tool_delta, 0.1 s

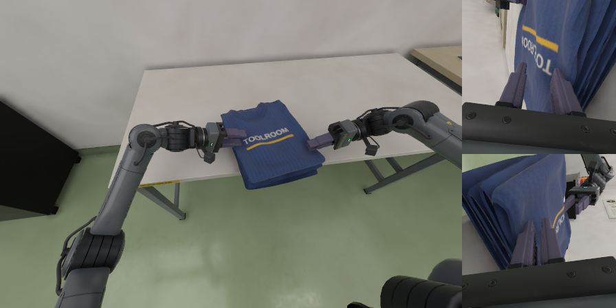R 279 431 314, -93 34 -18, -33 -94 -6, 11. L 30 419 335, 90 34 27, -32 94 -9, 35. Base. Head -23 57. Camera 1317, 0 84 54, 100 0 0

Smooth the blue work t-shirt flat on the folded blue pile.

R501501500501500500501 L501499499500500500501 B500500500
